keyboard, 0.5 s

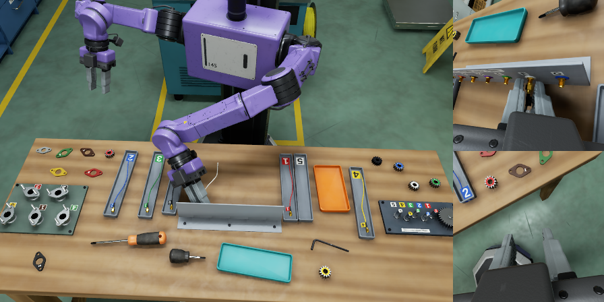R -404 797 901, -13 93 -35, -94 0 34, 38. L -71 912 545, 44 61 -66, -80 60 4, 15. Base. Camera 950, 0 78 63, 100 0 0

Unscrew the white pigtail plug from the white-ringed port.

L> j1 x12
